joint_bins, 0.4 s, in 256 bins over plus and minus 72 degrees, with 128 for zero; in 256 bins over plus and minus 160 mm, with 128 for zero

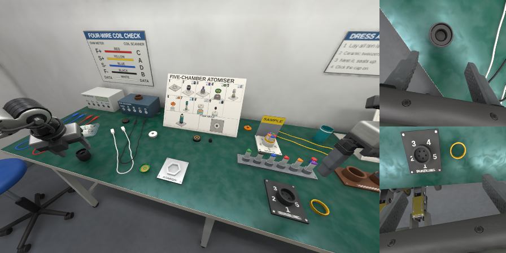R joints 105 80 -86 123 -77 104 -135, 331 -330 203, 0 0 -100, 0 -100 0, 110. L joints 116 89 -122 109 -108 74 -121, 406 480 93, 27 20 -94, 59 -81 0, 69. Torso joints 363. Base. Head 7 37. Camera 126 11 451, 80 10 -60, 12 -99 0

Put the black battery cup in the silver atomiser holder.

128 128 128 128 128 128 128 255 127 128 127 127 127 126 128 159 128 128 128 128 128 128
